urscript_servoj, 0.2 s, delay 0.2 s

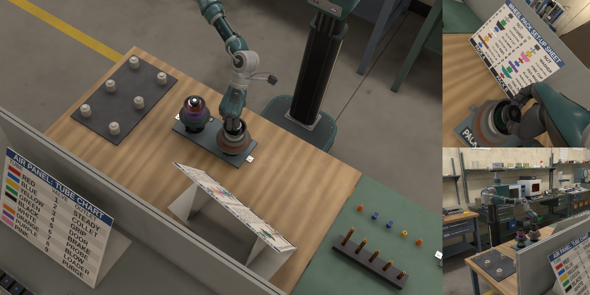R joints 89 33 -101 97 54 -58 62, 615 -26 1029, 1 -1 -100, 97 24 1, 26, tips 15 25 124, 24 67 125, 6 66 125, -10 40 62, -21 39 55. Torso joints 794. Base. Camera 1509 445 2506, -45 -26 -85, -55 83 4
servoj([1.5553, 0.5819, -1.7543, 1.6933, 0.9390, -1.0149, 1.0893])
rq_move(186)
set_thumb([0.015, 0.025, 0.124])
set_index([0.024, 0.067, 0.125])
set_middle([0.006, 0.066, 0.125])
set_ring([-0.010, 0.040, 0.062])
set_little([-0.021, 0.039, 0.055])
set_torso([0.794])
set_base([0.000, 0.000, 0.0000])

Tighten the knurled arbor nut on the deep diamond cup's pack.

servoj([1.5515, 0.5645, -1.7479, 1.6954, 0.9109, -1.0732, 1.1773])
rq_move(227)
set_thumb([0.018, 0.052, 0.115])
set_index([0.022, 0.051, 0.121])
set_middle([0.006, 0.052, 0.120])
set_ring([-0.009, 0.041, 0.057])
set_little([-0.021, 0.040, 0.053])
set_base([0.000, 0.000, 0.0004])
